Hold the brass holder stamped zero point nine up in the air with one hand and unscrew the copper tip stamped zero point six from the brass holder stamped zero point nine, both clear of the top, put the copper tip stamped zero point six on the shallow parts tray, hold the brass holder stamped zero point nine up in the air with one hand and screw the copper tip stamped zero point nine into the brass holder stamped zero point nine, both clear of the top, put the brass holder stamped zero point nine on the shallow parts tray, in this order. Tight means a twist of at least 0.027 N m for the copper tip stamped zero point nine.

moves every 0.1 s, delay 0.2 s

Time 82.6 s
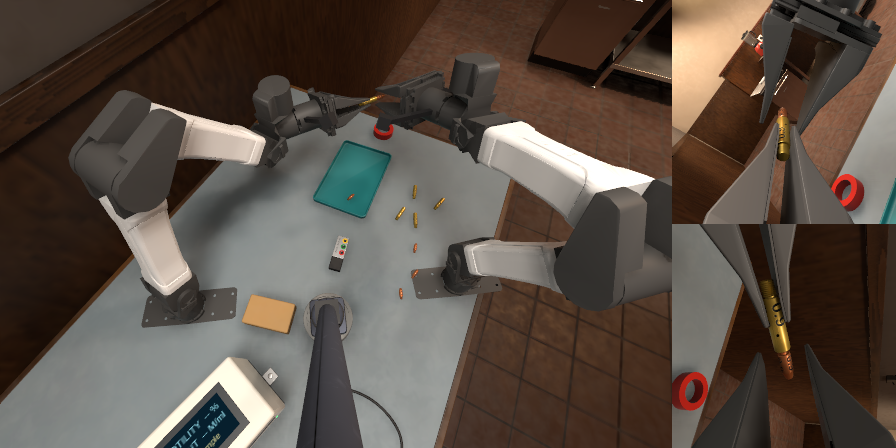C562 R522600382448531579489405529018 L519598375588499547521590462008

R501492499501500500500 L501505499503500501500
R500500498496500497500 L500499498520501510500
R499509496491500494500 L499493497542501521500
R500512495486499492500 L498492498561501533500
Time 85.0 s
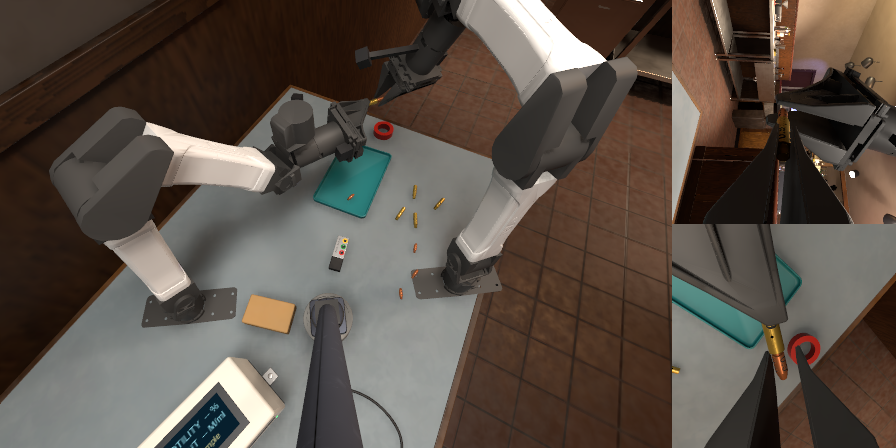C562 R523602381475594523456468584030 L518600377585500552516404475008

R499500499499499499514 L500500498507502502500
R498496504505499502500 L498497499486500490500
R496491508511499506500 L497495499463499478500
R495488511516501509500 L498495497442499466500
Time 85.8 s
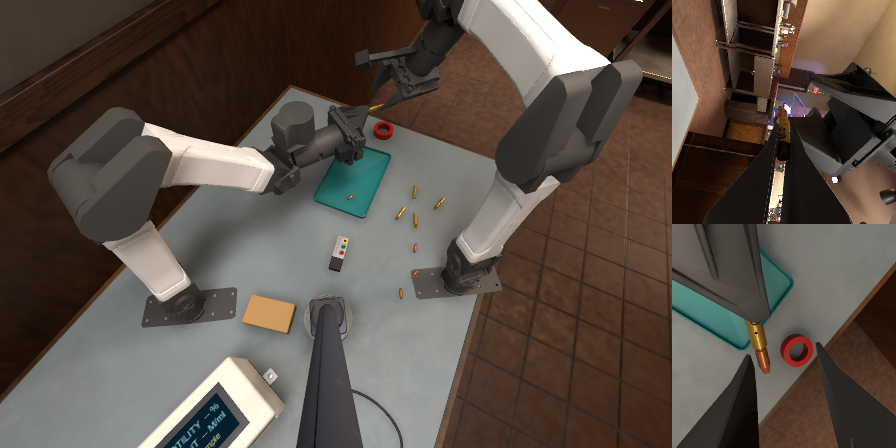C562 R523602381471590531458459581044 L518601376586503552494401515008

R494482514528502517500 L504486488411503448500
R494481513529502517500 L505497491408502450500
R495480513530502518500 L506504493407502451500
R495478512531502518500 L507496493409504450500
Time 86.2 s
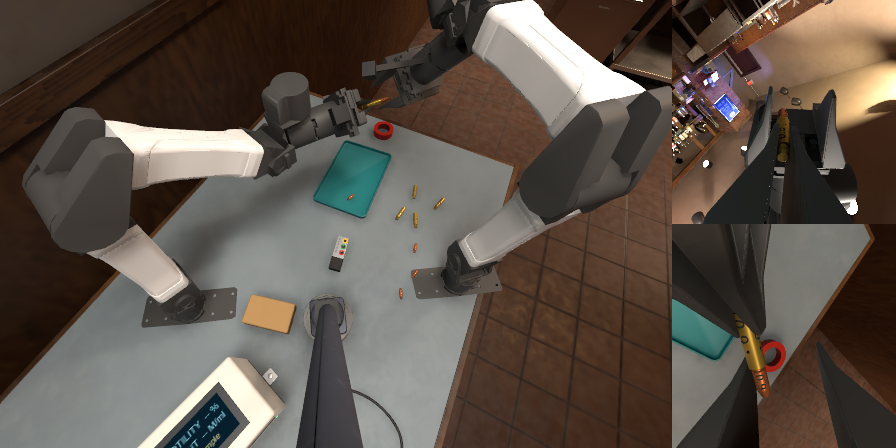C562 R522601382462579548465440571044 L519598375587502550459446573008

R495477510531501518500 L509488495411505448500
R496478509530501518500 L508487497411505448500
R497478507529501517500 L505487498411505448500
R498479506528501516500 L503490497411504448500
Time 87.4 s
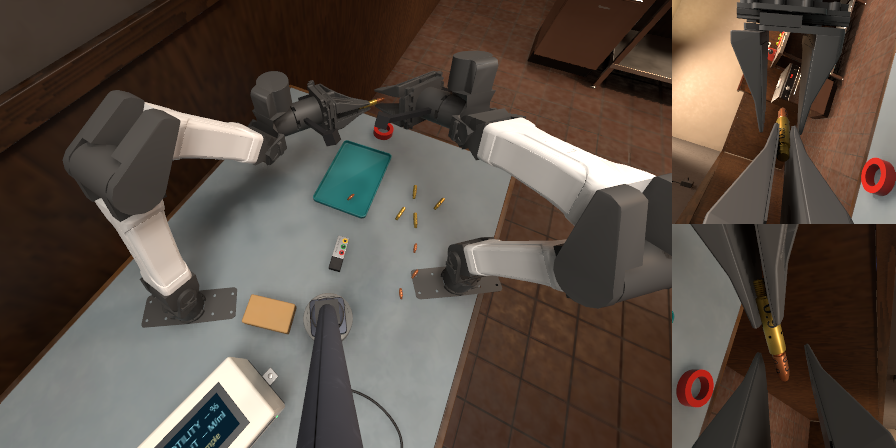C562 R522601382448533579488406531029 L519600375588501547513595473008

hold
R500493498502500503470
hold
hold
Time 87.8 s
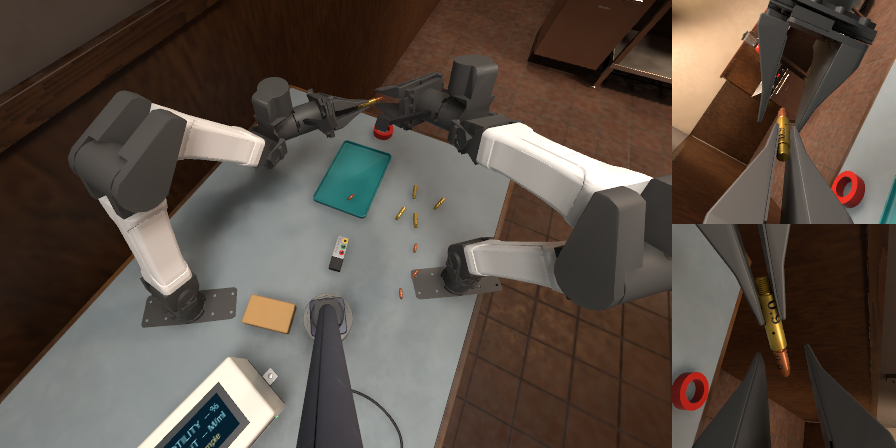C562 R522600382448530580490405529025 L519599375588499547521591463008

L502508499498500499500
R500498498 L502506499502500501500
R501504498496500498500 L500500498520501511500
R501512498490500494500 L499494498541501522500
R501515496486500491500 L498494499561501534500
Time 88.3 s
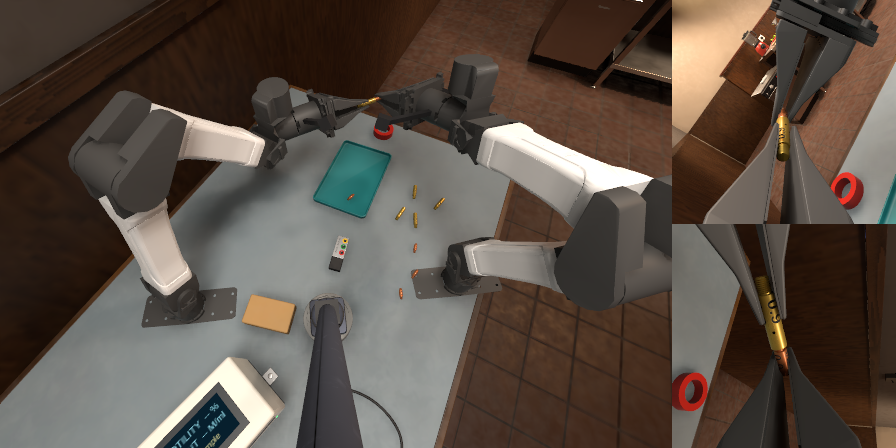C562 R522600382448530580490405529006 L519599375588499547521591464008

R500513495482499490500 L497491501575501542500
R500508494481498489500 L497484503584500546500
R501509492479498487500 L497482504589500548500
R502513490476498486500 L496482506591499550500
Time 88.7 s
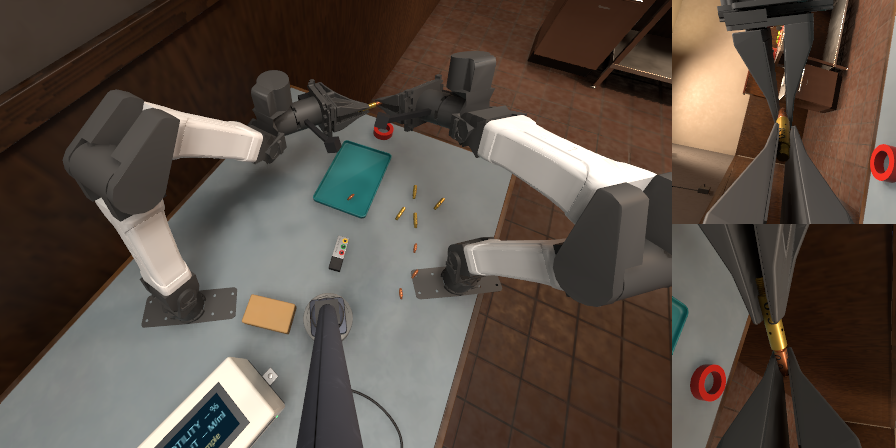C562 R522603382450542576484410540006 L519600375588502547491599512008

R504517488473499484500 L495484508592498551500
R505518486470499484500 L494490506592498552500
R506517485469499483500 L492493505591498553500
R506515484469498483500 L493486505593497551500
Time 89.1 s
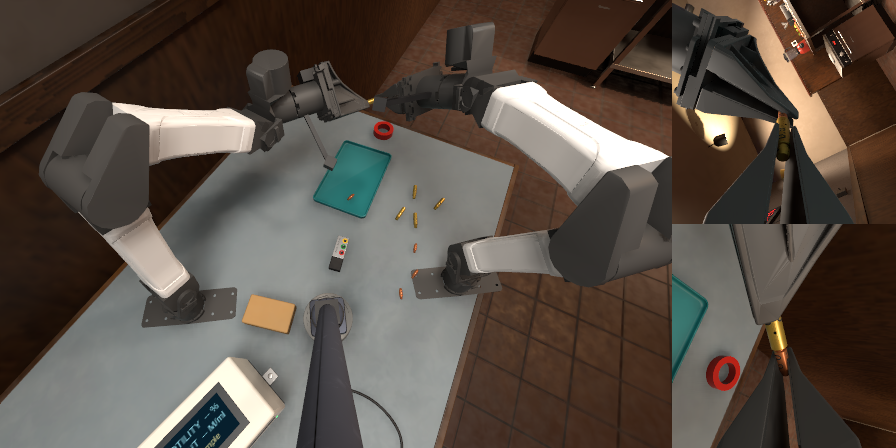C562 R522602382454559566475420554006 L518600376587504549457554573008

R506514482469498483500 L494478504594497549500
R505513482470498483500 L495473502595496548500
R506510484471498484500 L497470501596497548500
R505507486474498485500 L500475500596498549500
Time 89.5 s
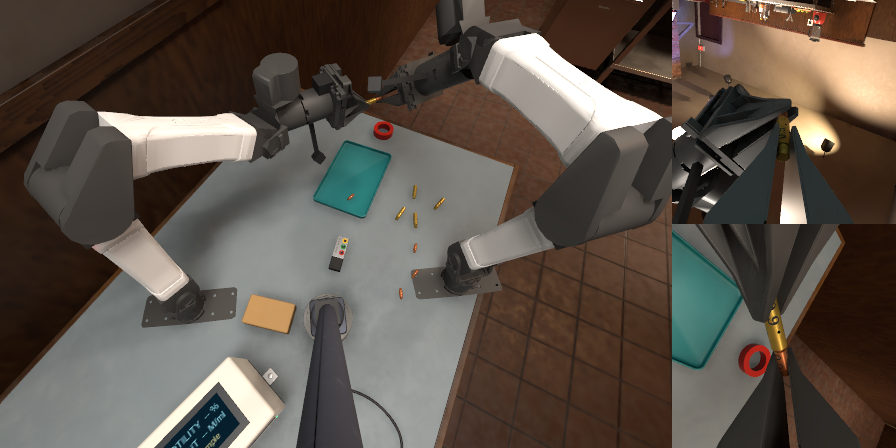C562 R523603381461578550465438570006 L518600376586504551452471583008

R504505487476498487500 L502482499595499550500
R503504489478498488500 L504485496594499550500
R503504492481499490500 L505488494591500549500
R502504497485499491500 L505497495579502543500
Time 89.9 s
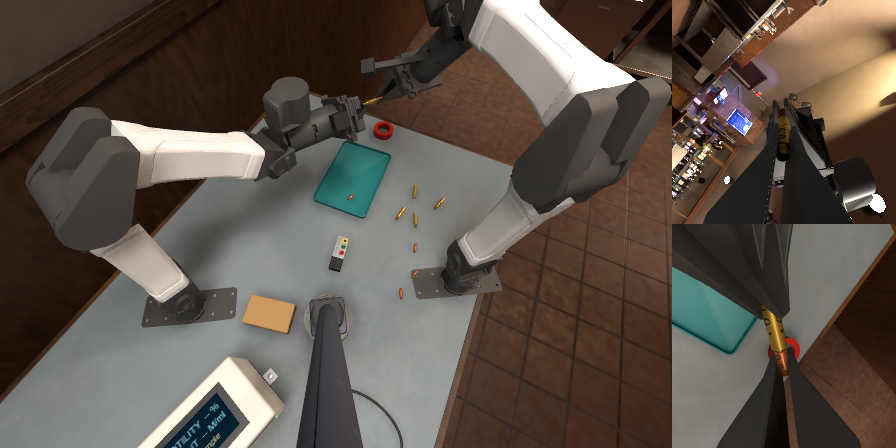C562 R523602380470589533458456580006 L517599376585502553481408534008

R499503500489499494524 L503505495563503536500
R498501501494499496500 L503506495544503525500
hold
hold
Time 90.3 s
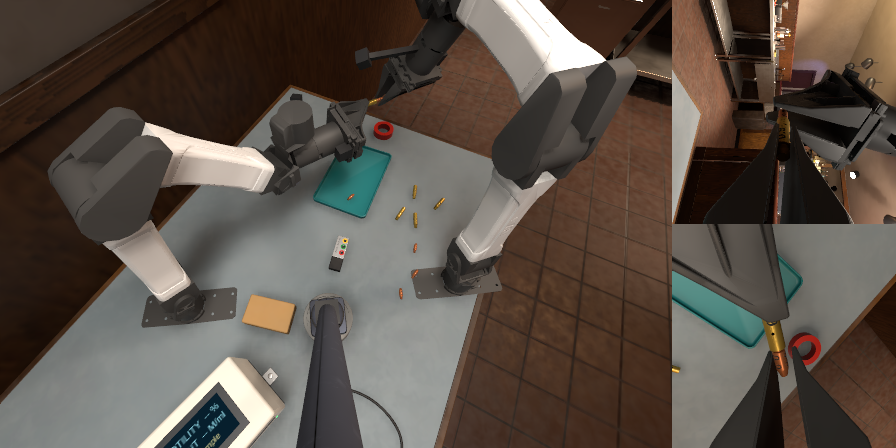C562 R523603381475594523456468584030 L518600376585501553516404476008

R499500499499499499514 L501499498507502502500
R497494504505500502500 L499495499486500490500
R496489508511500506500 L499492500464499477500
R495486511516502510500 L500492498442499466500
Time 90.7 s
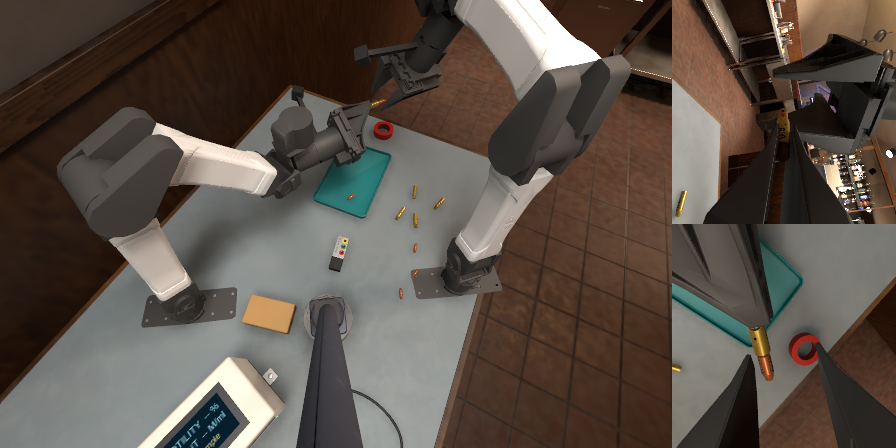C562 R523603380475594522456469584044 L518599376586499552521409465008

R495484511519503512500 L501489496428499458500
R494481510522503514500 L502481493420500452500
R493479512525503515500 L503478490416501448500
R493480513526503516500 L503482489413502448500
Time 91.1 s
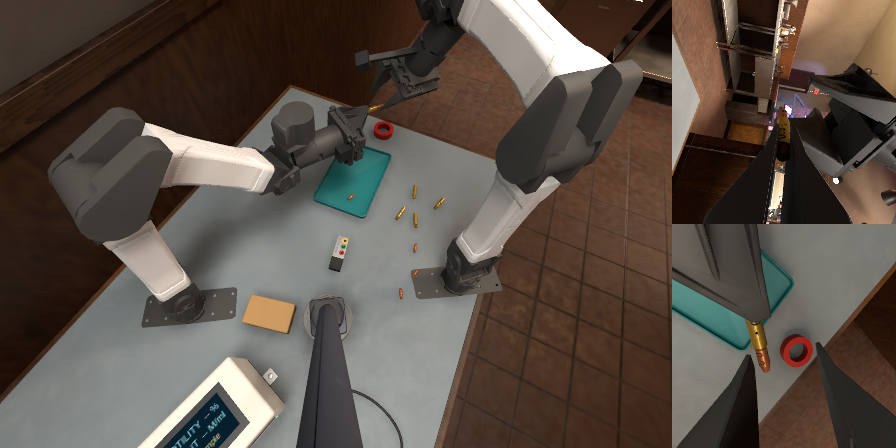C562 R523602381471590531458459581044 L518601376585503552495401514008

R494481513528502517500 L504489488410503449500
R494481513529502517500 L504499491408503450500
R495479512530502518500 L506503493406502451500
R495478511531501518500 L507495493408504449500
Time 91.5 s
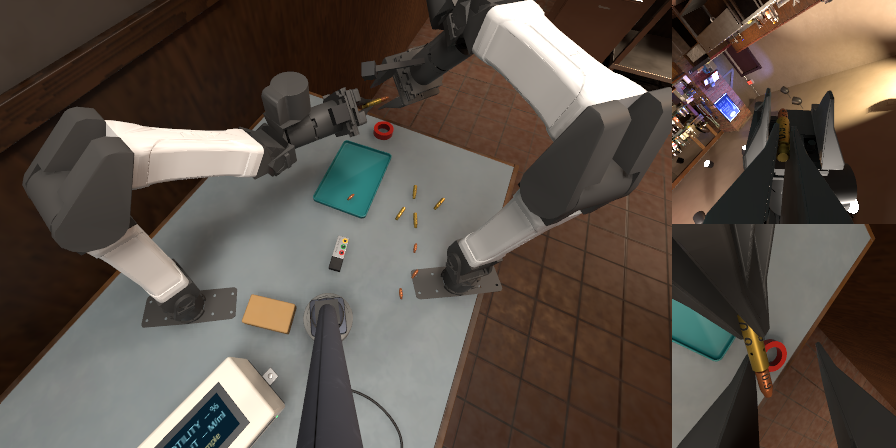C562 R522601381462579548465440572044 L519598375587502550459445573008

R495477510531501518500 L508487495411505448500
R496477509530501518500 L508485497412505447500
R497478507529501517500 L506487498411505448500
R498479505527501516500 L504491498411505448500
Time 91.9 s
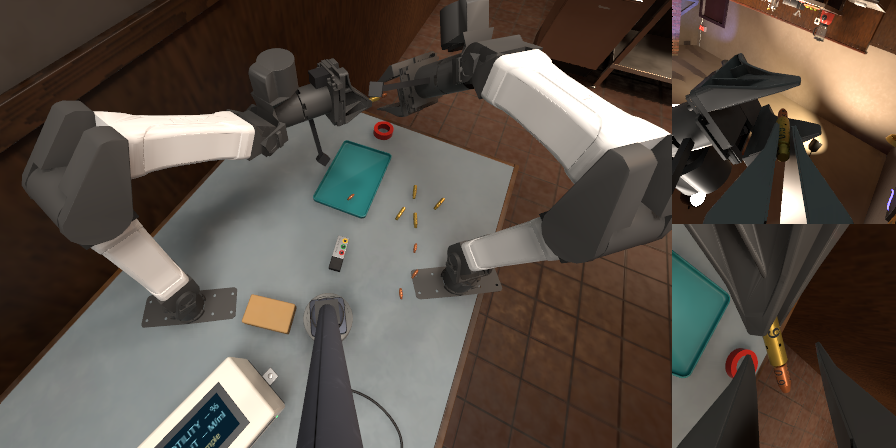C562 R522601381455561565474422556044 L519597375588501548454529584008

R498480503526501515486 L501494498410504448500
R499482502523500514500 L499494500410503448500
R499484501520500512500 L497496500412503449500
R500489500516500510500 L499505499422502456500
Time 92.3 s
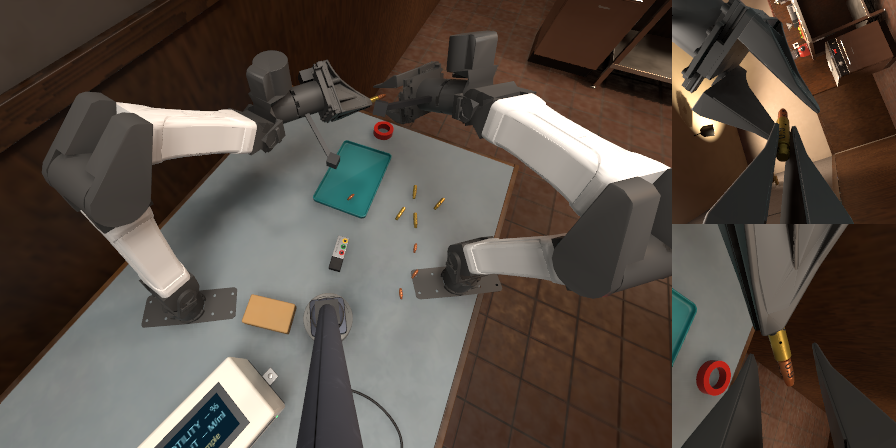C562 R522600381450543575483410540030 L519597375588499547482592536008

R500494498 L501512499436501465500
R500495497508500506500 L501511499455500476500
hold
hold
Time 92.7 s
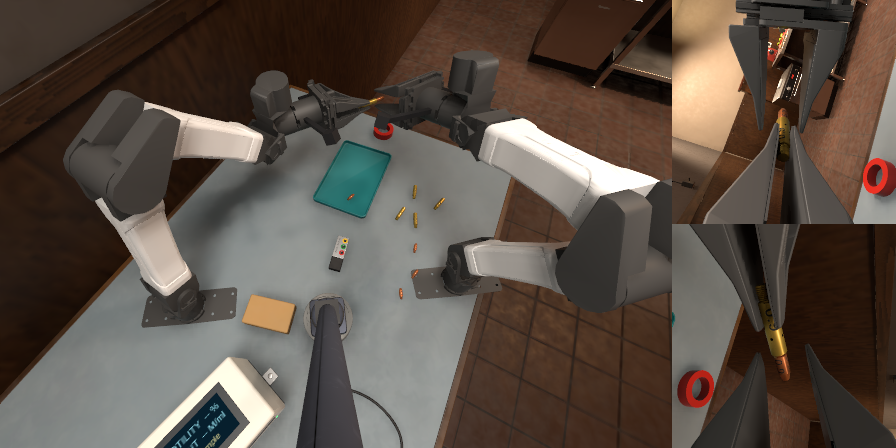C562 R522601381448532579489406531030 L519600375588500547514596474008

hold
R500494498502500503470
hold
hold
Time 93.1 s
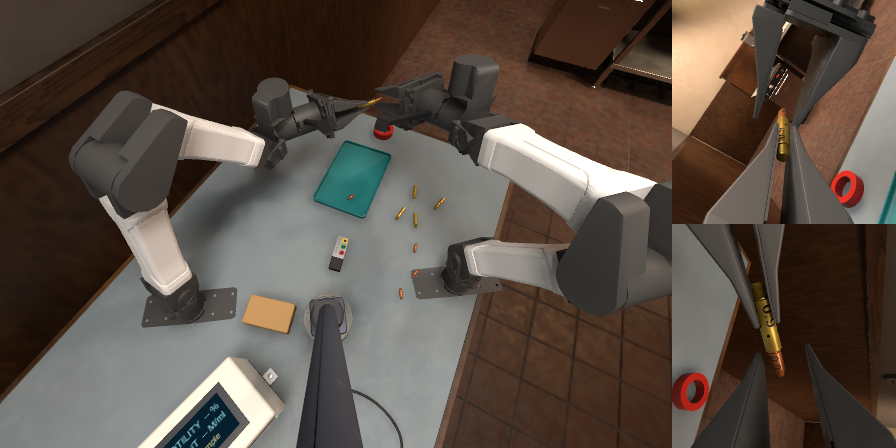C562 R522600381448530580490405529026 L519599375588499547520591463008

L502508499497500499500
R500497498501499502500 L502507499501500501500
R501503498496499498500 L501501498519501511500
R501509497490499495500 L500496498540501522500
R501512496486499492500 L498496500560501534500
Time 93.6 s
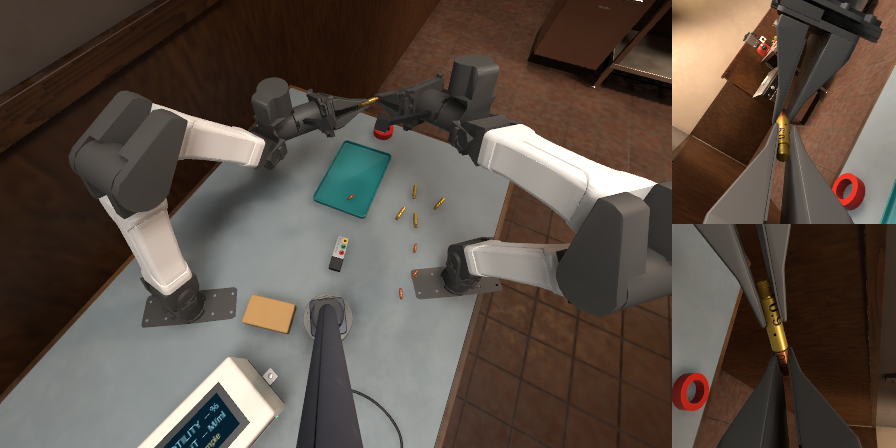C562 R522600381448530580490405529006 L519598375588498547521591464008

R501510496483499490500 L497493502574501542500
R500506495481498489500 L497487503584500546500
R501507494479498487500 L497485504589499549500
R503510491476498486500 L496485505591498550500
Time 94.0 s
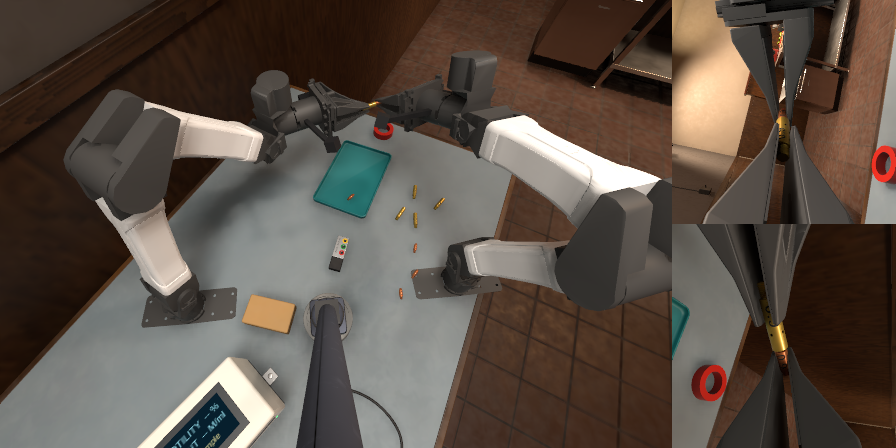C562 R522602381450542575484410540006 L519600375588501547492599512008

R505514489473499485500 L495487507592497551500
R506515487471499484500 L494492505591498553500
R506514486470499483500 L493495504590498553500
R506512486470499483500 L493487504592497552500
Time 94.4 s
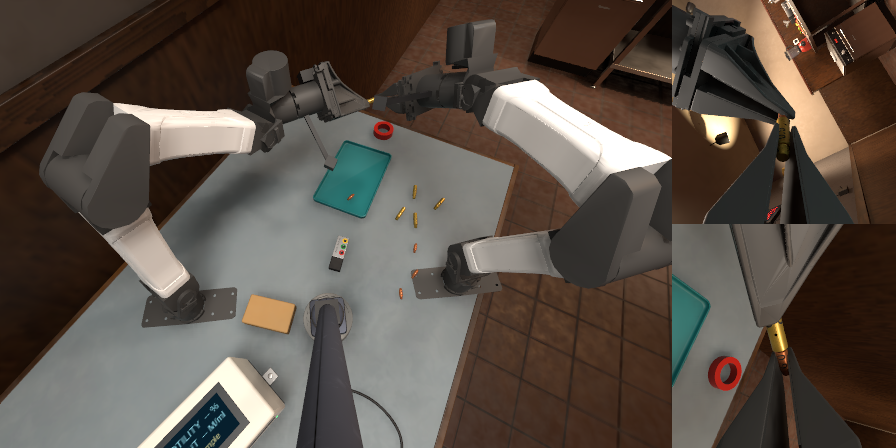C562 R522601381453559566475420555006 L518600376587503549458554573008

R506510485470498483500 L493479503594496550500
R505511485470498484500 L494475501595496549500
R506509486472499484500 L496473500595497549500
R505507488474499486500 L499479501594498550500
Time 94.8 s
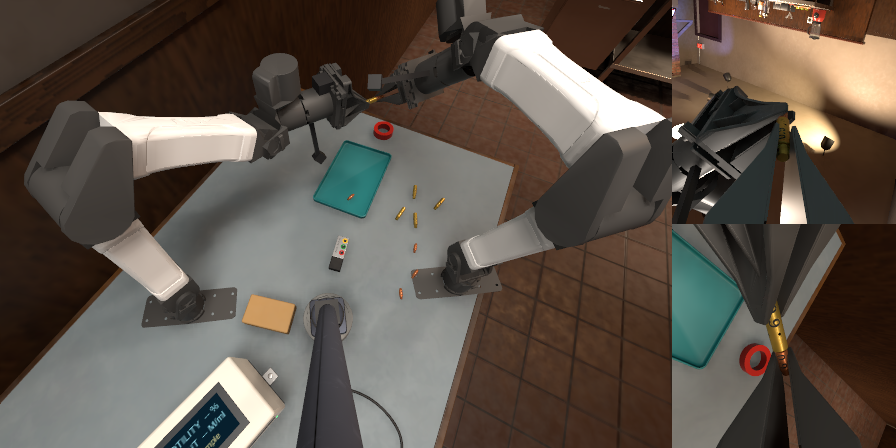C562 R522601380461578549465438570006 L518599376585503552451470582008

R505505490477499487500 L502485500593499551500
R504503492479499488500 L504488498593500550500
R504503494482499489500 L505492496591501549500
R502503498486499491500 L504501496579502543500
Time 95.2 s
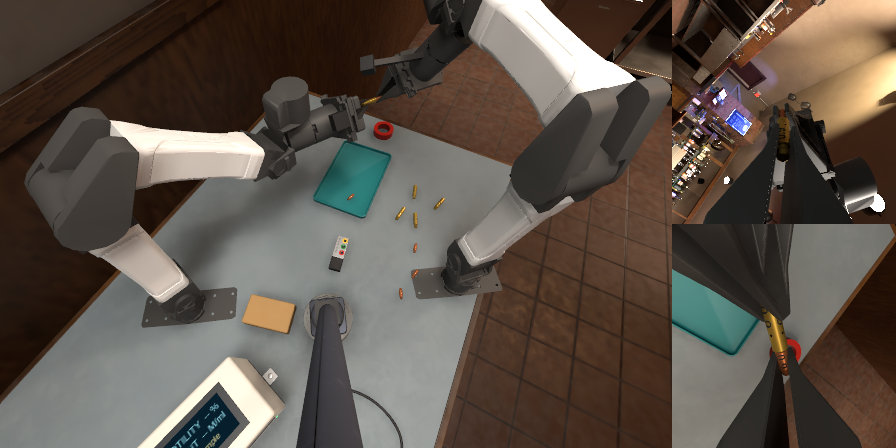C562 R522601380469590532459457580006 L517598377585501553480408533008

R500502501490499494523 L502509496562503536500
R499499502 L501509495543503526500
hold
R500500500498499498500 L500502497517502509500
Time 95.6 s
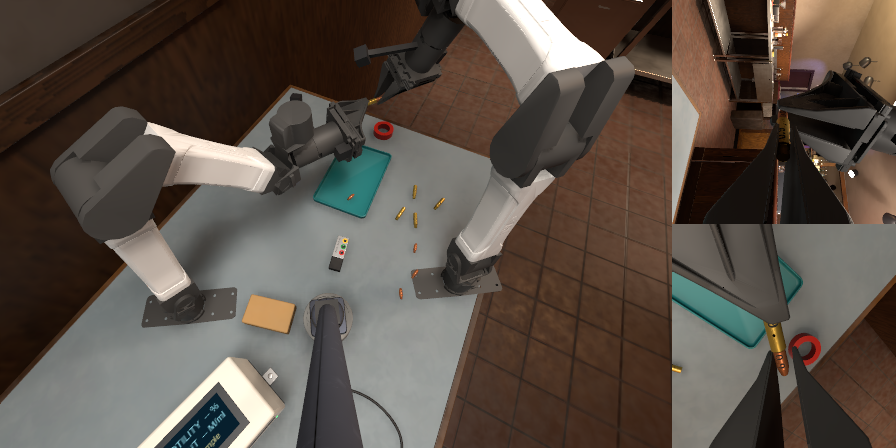C562 R523602380475594522456468584029 L518600377585500552516404475008

R499500501500499499514 L501501498507502503500
R498495505505499503500 L501496498486501490500
R497490508511500507500 L502492499463499478500
R496488511516501510500 L503492497442499466500
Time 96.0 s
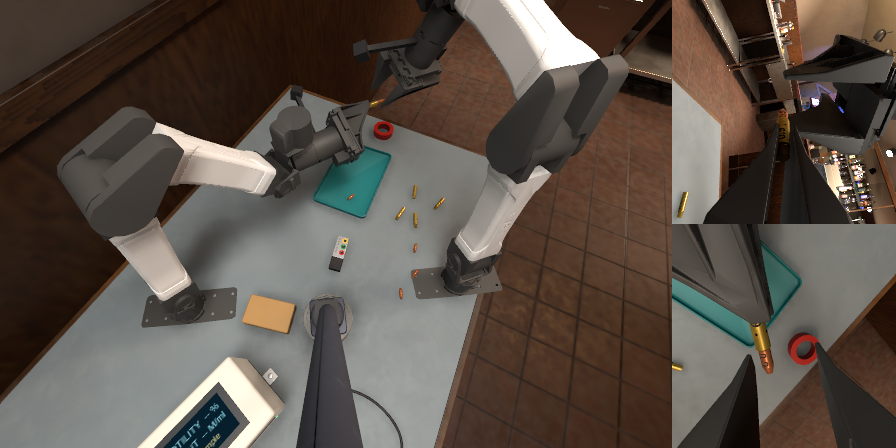C562 R523601380475594522456469584043 L518599376586499552521409465008

R495486511519502512500 L503490496427499458500
R494481511523503514500 L503481492420500451500
R494479513525503515500 L502478491416500448500
R494481513527502516500 L502481489413502448500
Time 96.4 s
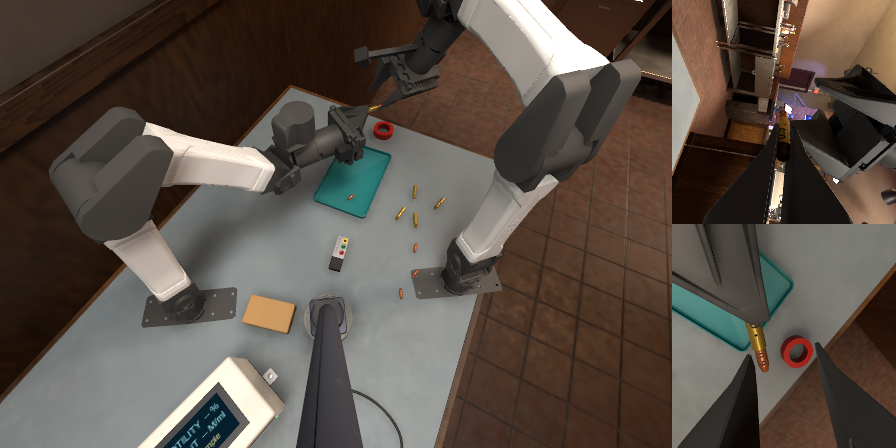C562 R523601381471590531459459581043 L518601376586503552495401514008

R494482513528502517500 L503487488410503449500
R495482513529502517500 L504496492408502451500
R495480512530502518500 L505503493407502451500
R495479511531502518500 L507495494409504450500
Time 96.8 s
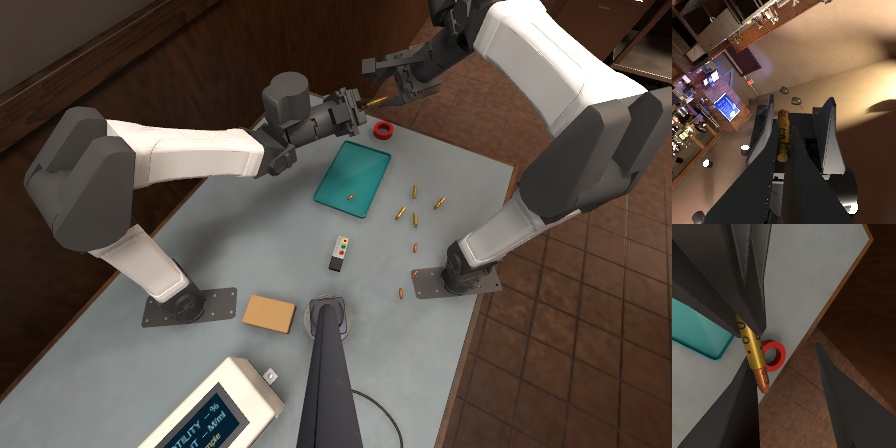C562 R522600381462579548465440572043 L519598375587502550459446573008

R496478510531501518500 L507487495411505448500
R496478508531501518500 L507486497411506447500
R497479507529501517500 L505486498411505448500
R498480505528501516500 L503491497411505448500
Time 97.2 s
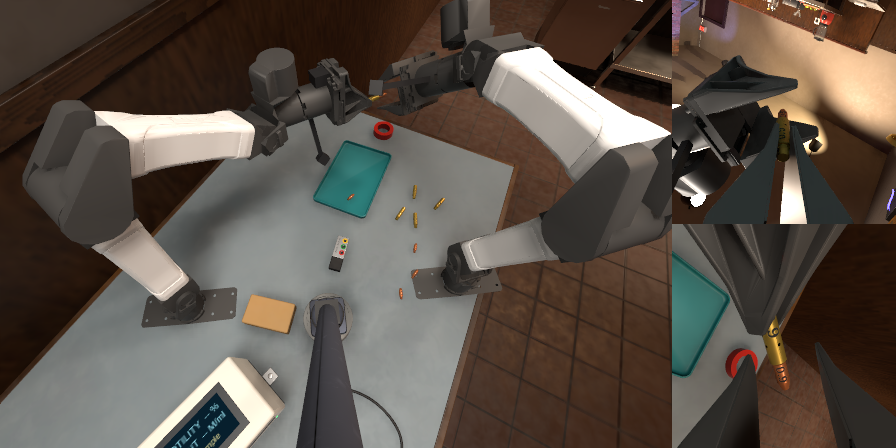C562 R522600381455562564474422557043 L518597376588501548454528584008

R499481503526501515486 L502494497410504448500
R500483502523501513500 L499495499410503448500
R500485502520500512500 L497498499412503449500
R500490501 L498507499421502456500
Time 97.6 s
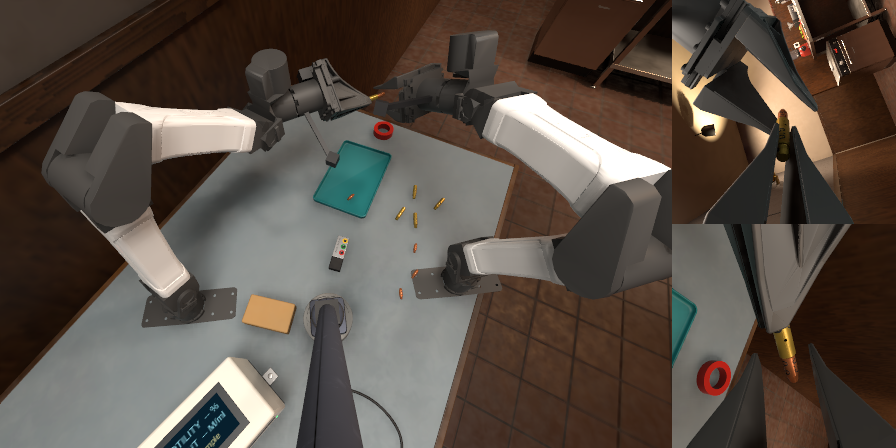C562 R522600381450543575484410541029 L519596376588499547482591536008

R500495499511500508500 L500513500435501465500
R500496498 L501511501455500476500
L501506501472499484500
hold
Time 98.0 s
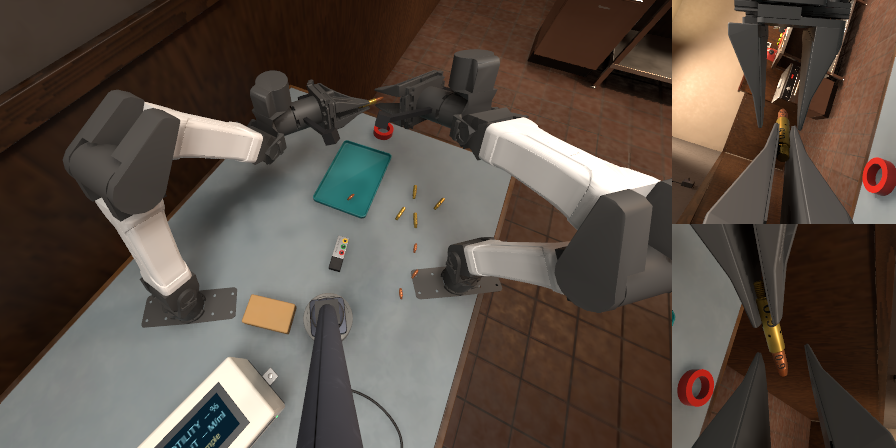C562 R522601381448533579489406532029 L519600375588500547514595474008

hold
R499494498503500503477
L502505499497500498500
hold
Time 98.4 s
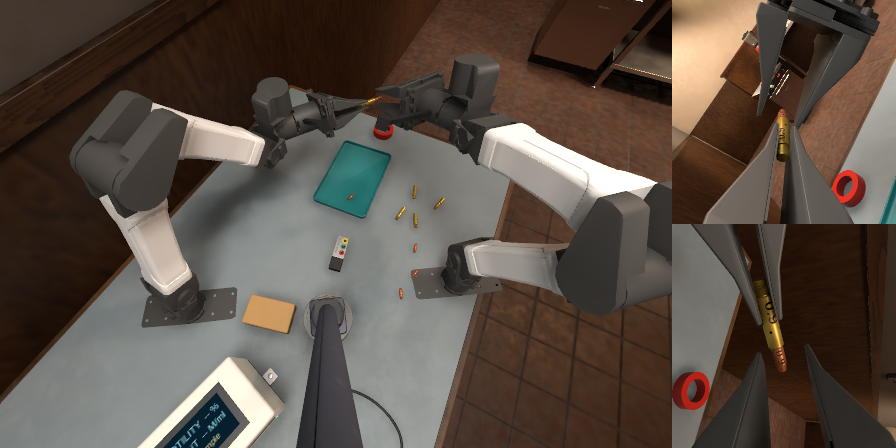C562 R522600381448530580490405529021 L518599376588499547521591463008

R500497498501499502497
L502508498
hold
R500498498500499502500 L502507498501500501500
R499503498495499498500 L501500498517501510500
R499509497490499494500 L500494497537501521500
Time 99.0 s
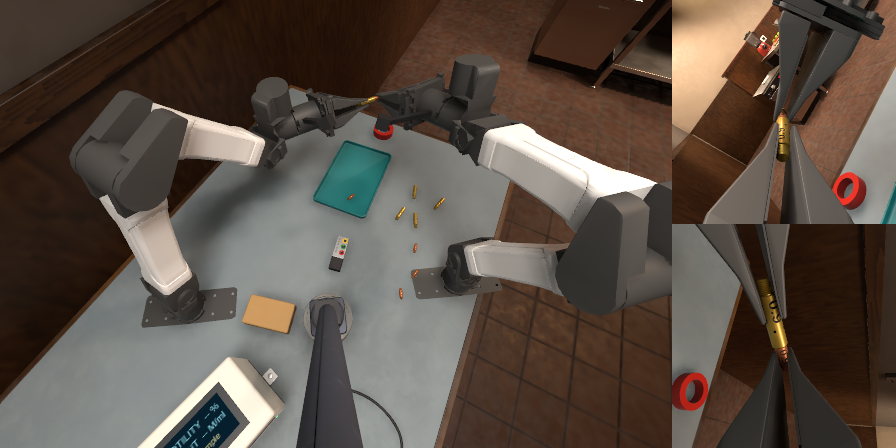C562 R522600381448530580490405529006 L518598376588498548522590463008

R500512495485499491500 L499493498555501531500
R500511495483499490500 L498490500569501539500
R501507494481498489500 L499485501577501542500
R501509492479498487500 L499485502581500545500
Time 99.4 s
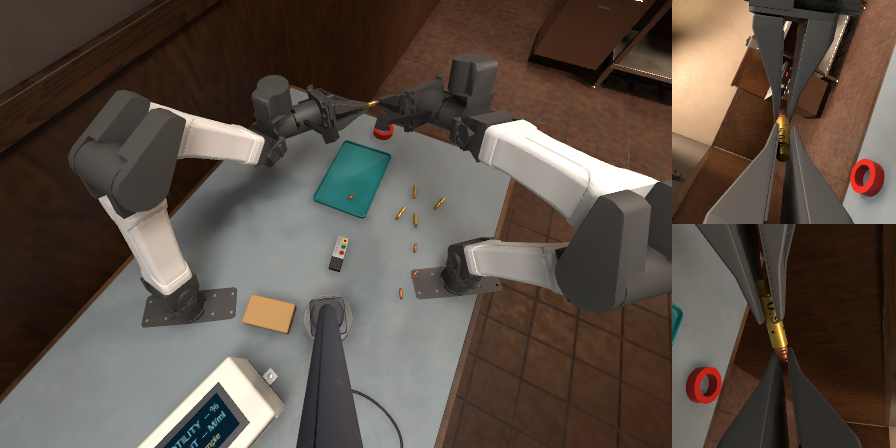C562 R522602381449539577486408538006 L518600376588501547503600492008

R502513490476498486500 L499486504583499546500
R504516488473498484500 L497487505584498546500
R505516486471498484500 L496492504583499548500
R505514485470498483500 L495495502583499548500
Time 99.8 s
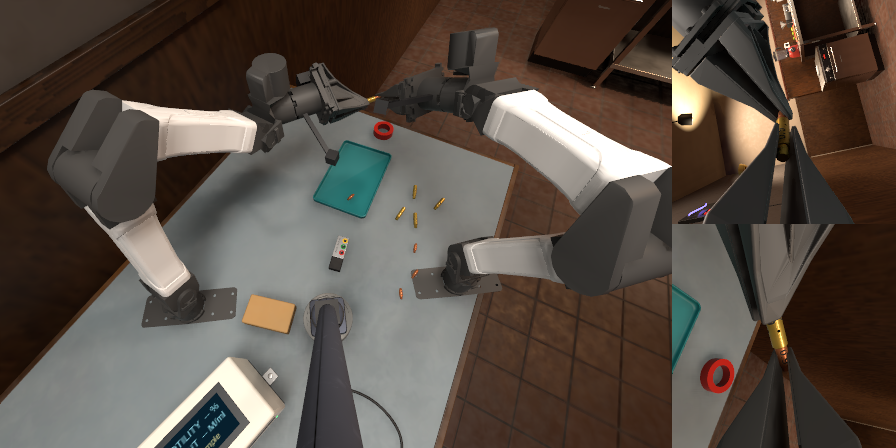C562 R522601381452554569478416550006 L518599376588503548468578554008

R505512485470498483500 L494488503585498547500
R505511484470498483500 L494480503587497546500
R504511484470498484500 L494477502587497545500
R504511484471498484500 L495477500587497545500
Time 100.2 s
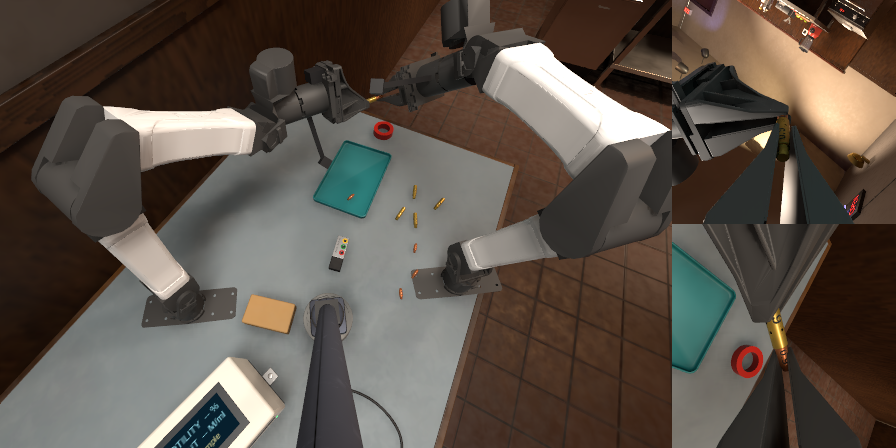C562 R523600381459573555468432566006 L518599377586503551449510586008

R504510487473498485500 L498483501586498545500
R503508489476498487500 L501488500585499546500
R503505491479498489500 L502488498584500546500
R502503494482498490500 L503489496582500545500
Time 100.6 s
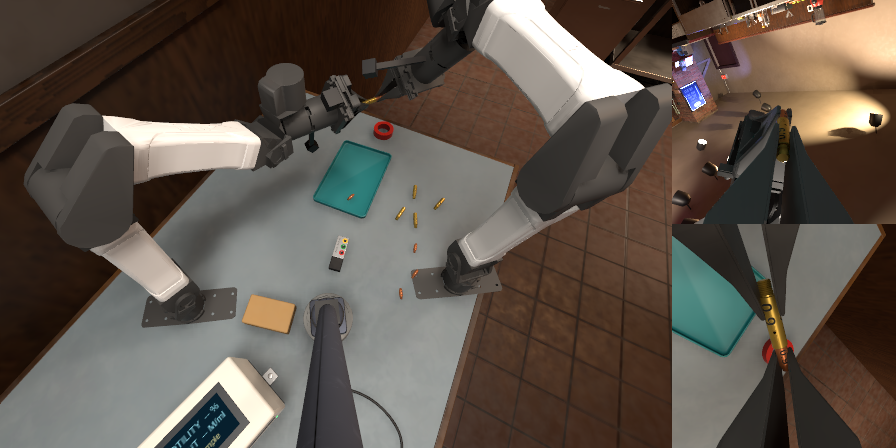C562 R523602380468588536460453579006 L517600377585503553461435566008

R500501498 L505495495571502540500
R498501502491499494500 L506503494557503533500
R498501503 L506506493541503523500
hold
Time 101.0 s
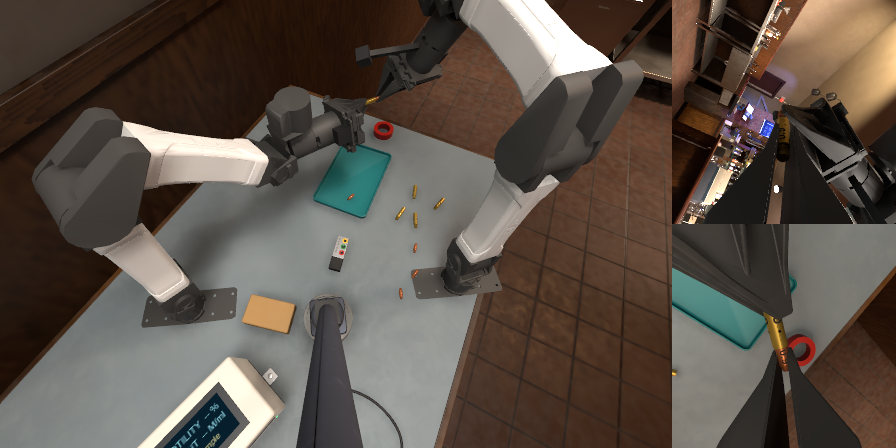C562 R522601380474594524456467583006 L517599377584501554492401513008

R499500502498500498500
L507507492509503506500
hold
hold
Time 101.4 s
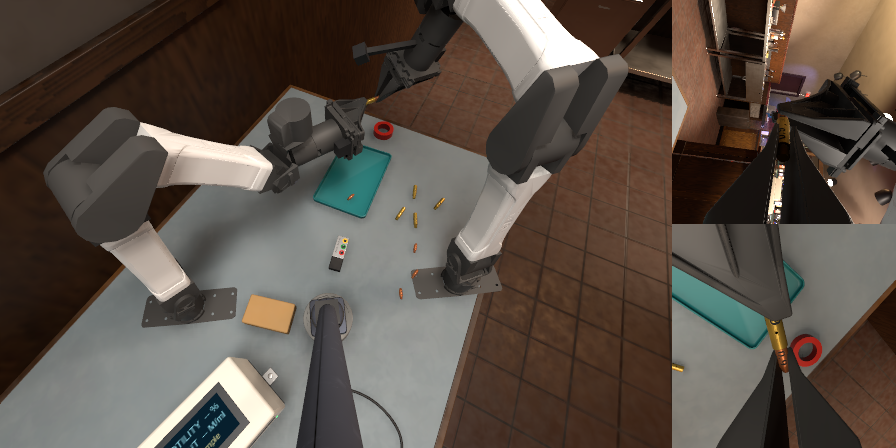C562 R522601380475595521455470584006 L517599377584499554503400494008

L504503495516502509500
L502498497527501515500
L502500499532501518500
L501504500531501518500
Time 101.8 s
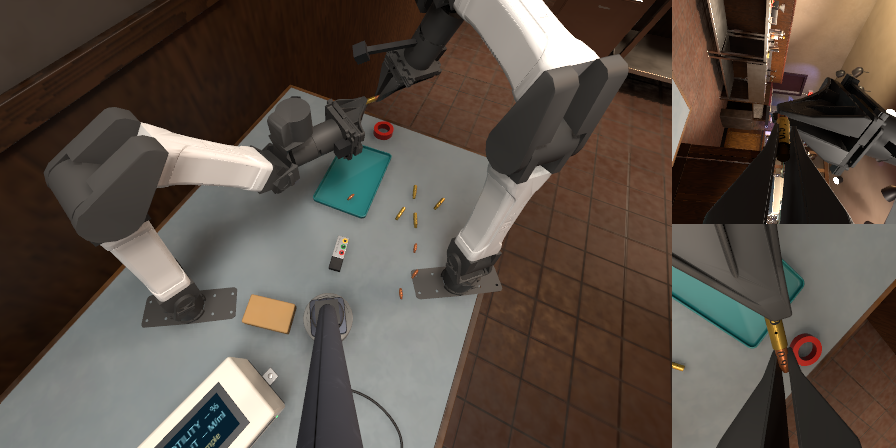C562 R522601380476595521455470584006 L517598377584499554507401487008

L501505500524501514500
hold
hold
hold
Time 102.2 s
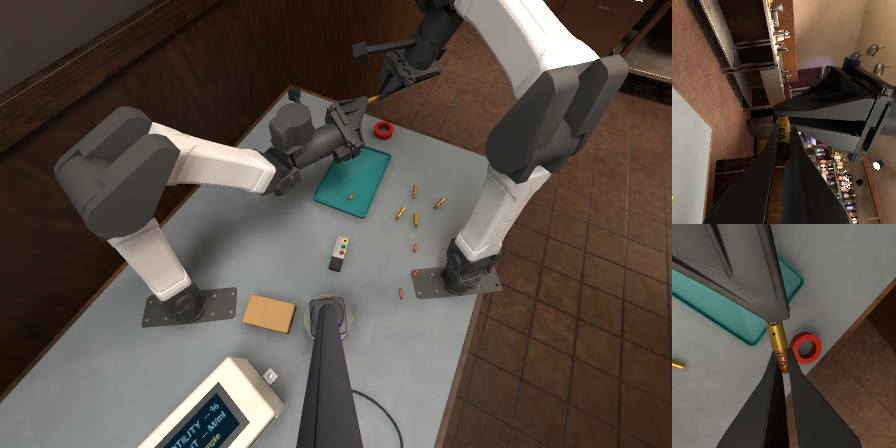C562 R523601380476595521455470584006 L517598378584498554519408467008

L502506498505502503527
hold
L501506498
L501508499502501502500
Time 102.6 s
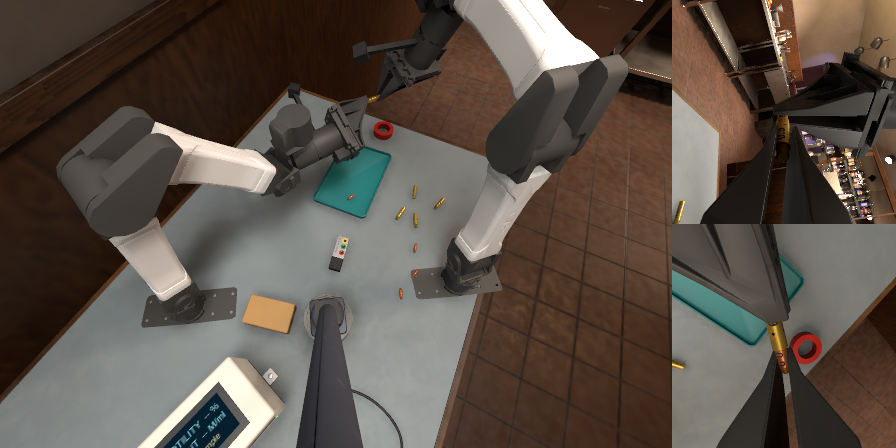C562 R523601380476595521455470584006 L517597377584497554521410463033

R503501505500499500500 L497502497501501500500
R512502511499497500500 L490490494502500497500
R521512519497497499500 L481484487502501496500
R526530526493498496500 L470483478
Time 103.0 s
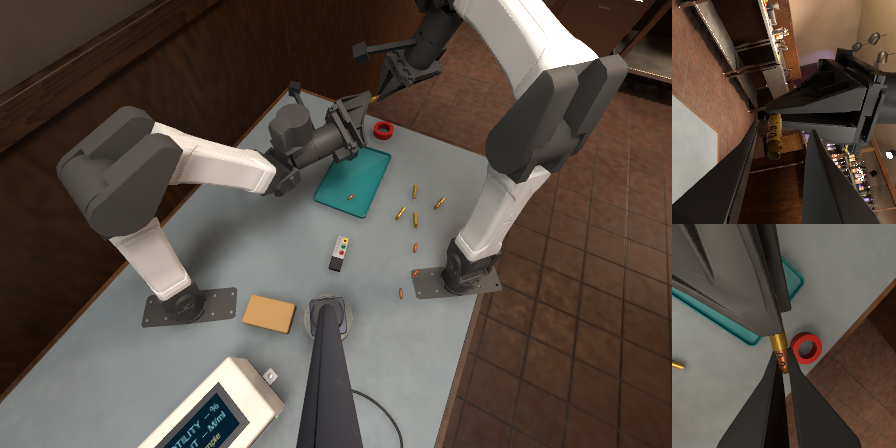C562 R523601380476595521455470584006 L517597377584497553521410461035

R518553522488500493500 L457481469
R495575509483500490500 L448481463502501495500
R477589497483499490500 L445491462501501497500
R470598491485498490500 L447503465497502499500
